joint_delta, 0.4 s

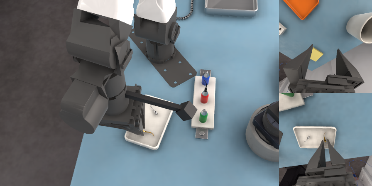R joints 35 -7 135 52 90 75, 205 -147 869, 0 1 -100, 65 76 1, 13. L joints 1 26 75 80 91 1, 397 296 959, -3 2 -100, 0 100 2, 75. Camera 334 140 1470, -24 -50 -83, -85 52 -7

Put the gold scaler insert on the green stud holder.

R499504504493500499489
